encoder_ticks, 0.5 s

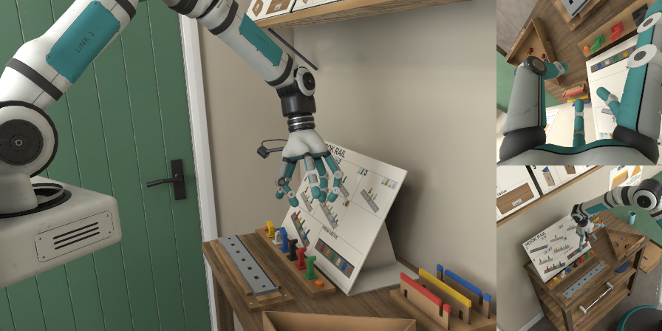R joints 12 38 92 -19 57 30, 593 -183 218, -16 -24 -96, 86 -52 -1, 65, tips 0 -41 146, 112 -36 130, 24 33 147, -24 33 147, -112 -36 130. Torso joints 873. Base. Camera -217 -756 548, 71 66 -24, 67 -74 -7
2188,2486,3094,1837,2697,2389,65,0,-41,146,112,-36,130,24,33,147,-24,33,147,-112,-36,130,873,0,0,2048

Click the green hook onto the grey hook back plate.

2182,2491,3090,1821,2697,2393,65,0,-41,146,114,-37,128,24,33,147,-24,33,147,-114,-37,128,873,0,0,2048
